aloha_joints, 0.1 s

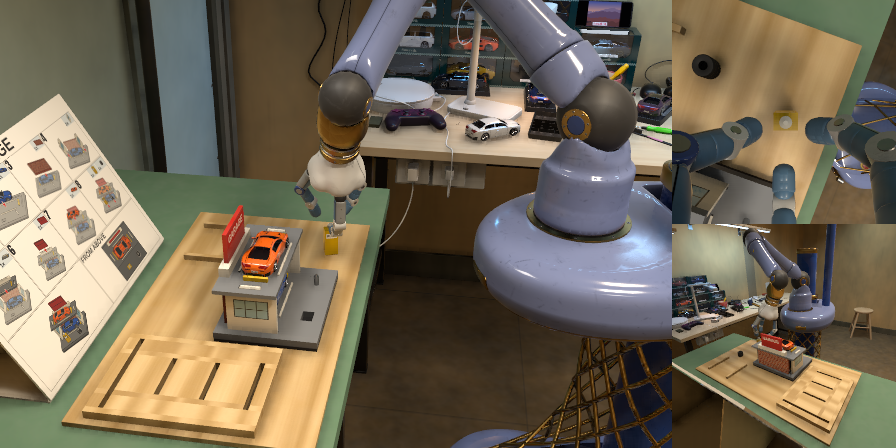R joints 58 49 72 124 -76 73 -95, 436 -106 91, 1 -37 -93, -88 44 -19, 37, tips 0 -27 146, 23 13 146, -23 13 146. Torso joints 539. Base. Camera 610 977 684, -14 -86 -49, -99 16 0
[1.008, 0.860, 1.250, 2.162, -1.321, 1.276, -1.652, 0.26, 0.000, -0.027, 0.146, 0.023, 0.013, 0.146, -0.023, 0.013, 0.146, 0.539, 0.000, 0.000, 0.000]

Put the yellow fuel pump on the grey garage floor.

[0.993, 0.871, 1.224, 2.170, -1.343, 1.268, -1.635, 0.27, 0.000, -0.027, 0.146, 0.023, 0.014, 0.146, -0.023, 0.013, 0.146, 0.539, 0.000, 0.000, 0.000]
